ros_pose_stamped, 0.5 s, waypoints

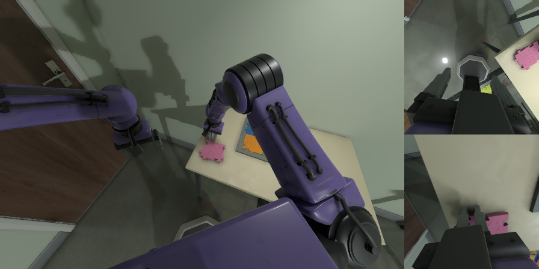R 531 -222 21, 0 0 -100, -62 -79 0, 17. L 414 90 227, 0 0 -100, 0 -100 0, 94. Base. Camera 121 -24 639, 58 -19 -79, -31 -95 0
right_pose: {position: {x: 0.5315, y: -0.2216, z: 0.0209}, orientation: {x: -0.945, y: 0.327, z: 0.000, w: 0.000}}
right_gripper: {position: 0.0168}
left_pose: {position: {x: 0.4145, y: 0.0899, z: 0.2267}, orientation: {x: -1.000, y: 0.000, z: 0.000, w: 0.000}}
left_gripper: {position: 0.0940}
base: {forward: 0.0000, left: 0.0000, turn_left: 0.000}

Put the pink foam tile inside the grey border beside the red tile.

right_pose: {position: {x: 0.5315, y: -0.2216, z: 0.0488}, orientation: {x: -0.945, y: 0.327, z: 0.001, w: 0.000}}
right_gripper: {position: 0.0004}
left_pose: {position: {x: 0.4142, y: 0.0899, z: 0.2269}, orientation: {x: -1.000, y: 0.000, z: 0.000, w: 0.000}}
